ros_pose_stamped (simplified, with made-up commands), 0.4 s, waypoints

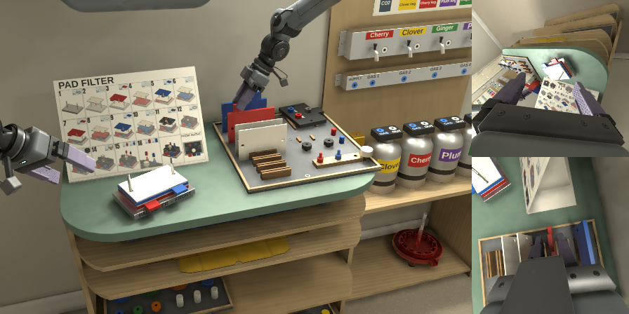R 360 -236 149, -8 56 -83, 99 16 0, 30. L -138 175 244, 41 -54 -73, 35 84 -43, 94. Base. Camera -954 -77 735, 85 -9 -51, -12 -99 -1
right_pose: {position: {x: 0.3597, y: -0.2362, z: 0.1486}, orientation: {x: -0.621, y: -0.727, z: -0.193, w: 0.222}}
right_gripper: {position: 0.0295}
left_pose: {position: {x: -0.1385, y: 0.1754, z: 0.2436}, orientation: {x: 0.115, y: 0.923, z: -0.263, w: 0.255}}
left_gripper: {position: 0.0940}
base: {forward: 0.0000, left: 0.0000, turn_left: 0.000}

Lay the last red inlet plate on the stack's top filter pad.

right_pose: {position: {x: 0.3597, y: -0.2362, z: 0.1386}, orientation: {x: -0.617, y: -0.731, z: -0.196, w: 0.218}}
right_gripper: {position: 0.0000}
left_pose: {position: {x: -0.1380, y: 0.1749, z: 0.2442}, orientation: {x: 0.114, y: 0.926, z: -0.261, w: 0.249}}
base: {forward: -0.0001, left: 0.0001, turn_left: 0.000}
